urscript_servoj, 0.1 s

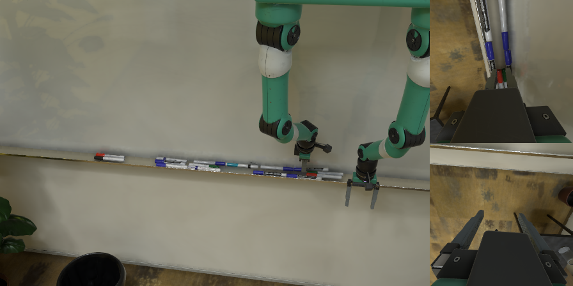R joints -28 -4 55 0 -51 28, 151 -121 717, 0 0 -100, 0 -100 0, 80. L joints -29 -5 70 -14 -47 128, 270 97 780, 37 0 -93, 93 0 37, 19. Torso joints 443. Base. Camera -1249 89 1910, 80 20 -56, 21 -98 -4
servoj([-0.4847, -0.0783, 0.9630, 0.0002, -0.8844, 0.4845]) # right
rq_move(0) # right
servoj([-0.5139, -0.0878, 1.2275, -0.2517, -0.8200, 2.2311]) # left
rq_move(194) # left
set_torso([0.443])
set_base([0.000, 0.000, 0.0000])

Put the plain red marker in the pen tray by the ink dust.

servoj([-0.4927, -0.0763, 0.9600, 0.0013, -0.8833, 0.4918]) # right
servoj([-0.5087, -0.0910, 1.2312, -0.2503, -0.8197, 2.2248]) # left
set_base([0.001, -0.015, 0.0000])
